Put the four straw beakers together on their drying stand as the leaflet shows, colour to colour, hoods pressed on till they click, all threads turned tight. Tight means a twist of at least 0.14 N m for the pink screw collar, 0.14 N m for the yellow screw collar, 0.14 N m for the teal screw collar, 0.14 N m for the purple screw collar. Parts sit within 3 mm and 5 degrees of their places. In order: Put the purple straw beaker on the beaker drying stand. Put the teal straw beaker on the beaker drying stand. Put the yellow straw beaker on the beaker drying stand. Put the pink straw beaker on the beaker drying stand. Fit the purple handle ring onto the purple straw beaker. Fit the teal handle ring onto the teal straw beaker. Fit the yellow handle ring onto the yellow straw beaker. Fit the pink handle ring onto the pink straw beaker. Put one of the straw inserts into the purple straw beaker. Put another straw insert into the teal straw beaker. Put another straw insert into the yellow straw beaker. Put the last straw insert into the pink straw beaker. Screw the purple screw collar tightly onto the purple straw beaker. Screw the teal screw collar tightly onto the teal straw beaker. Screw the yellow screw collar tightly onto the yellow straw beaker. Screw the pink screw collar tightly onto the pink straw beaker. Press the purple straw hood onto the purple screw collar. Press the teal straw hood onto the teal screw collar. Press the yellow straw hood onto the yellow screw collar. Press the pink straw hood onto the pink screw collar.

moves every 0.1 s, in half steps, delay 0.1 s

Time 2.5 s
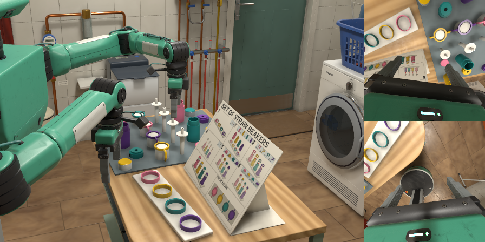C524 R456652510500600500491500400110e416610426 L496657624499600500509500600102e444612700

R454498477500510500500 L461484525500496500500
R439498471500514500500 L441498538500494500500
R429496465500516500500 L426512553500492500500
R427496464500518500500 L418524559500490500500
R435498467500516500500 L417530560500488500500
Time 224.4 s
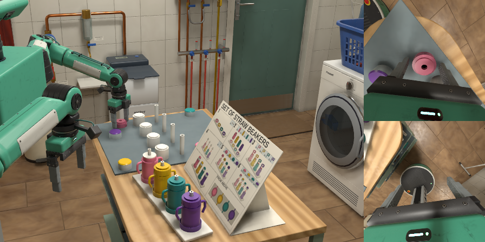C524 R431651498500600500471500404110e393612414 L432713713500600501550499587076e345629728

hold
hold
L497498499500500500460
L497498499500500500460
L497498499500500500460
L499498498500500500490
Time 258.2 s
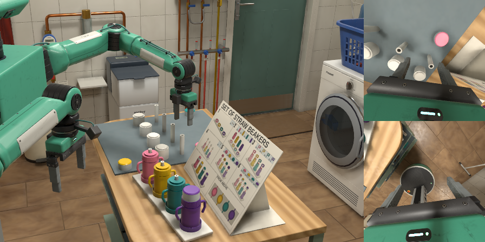C524 R431651497500600500471500404110e393611413 L503685665501600499567499426070e426613715

L504510609502494499500
L504510609500494500500e471506518
L504510609500494500500e472500515
L505508611502494499500
L506508608502496499500
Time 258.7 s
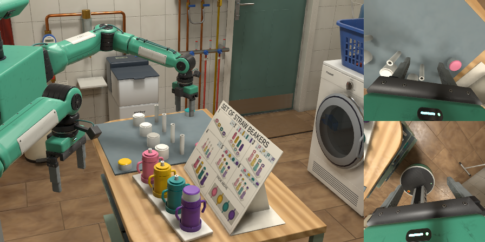C524 R431651498500600500471500404110e393612413 L505688690501600499571499429070e418614720

L507510612500496500500
L509512611500494500500
L509510611
L510508608502496499500e512500493
L510510608502496499500
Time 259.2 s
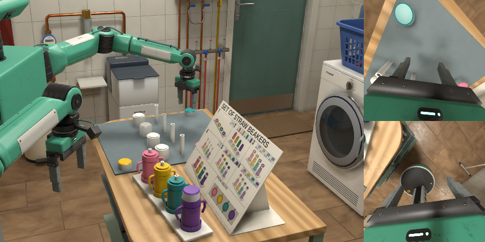C524 R431651498501600500471500404110e393612414 L507691719500600499573499432070e415617722

L511514605502496499500
L511522596
L509526581502498499500
L506528558502498499500
L504526532502498499500
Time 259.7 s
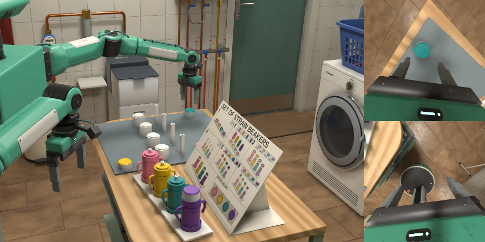C524 R431651498500600500471500404110e393611413 L510697745500600499575500434070e422620718

L502518512
hold
hold
hold
hold
hold
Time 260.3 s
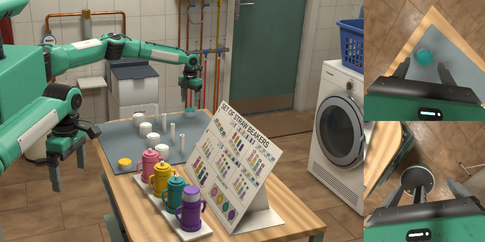C524 R431651498500600500471500404110e393611413 L511700748500600500576500434070e425623716

hold
L497496495
L498496492
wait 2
L497498499
L497508499
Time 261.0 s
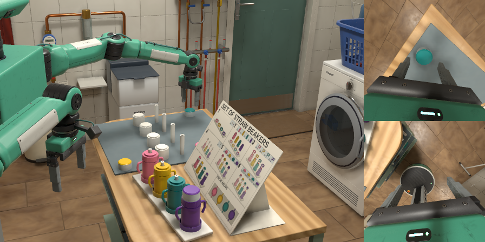C524 R431651498500600500471500404110e393611413 L511700747501600500575500434070e425623716

L497518499
L497532499
L497542499e516516487
L499542498
L499534498
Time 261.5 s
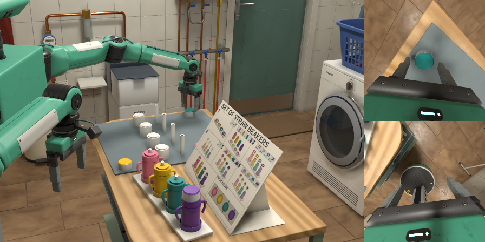C524 R431651498500600500471500404110e393611413 L510708747500600500575500434070e426625715

L498524496
L496516497
L496506497
L497500499
hold
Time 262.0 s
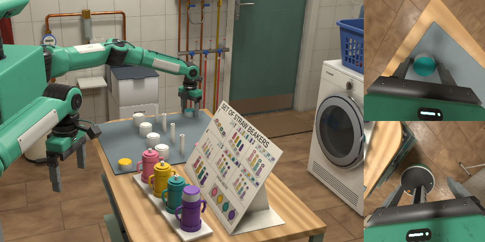C524 R431651498500600500471500404110e393611413 L510714747500600500576500434070e428628713

hold
L497498499500500500460
L497498499500500500460
L498496496500500500460
L498496496500500500490
L497494499500500500490
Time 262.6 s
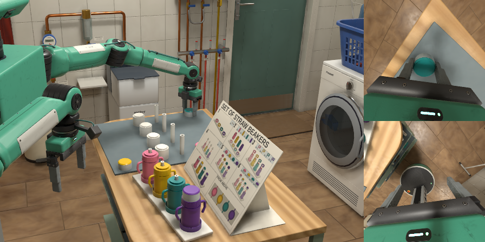C524 R431651498500600500471500404110e393611413 L511714747500600500575500434050e428629713

L497480499500500500490
L498462496
L498444492
L497434481
L493432454500502500500e472460520
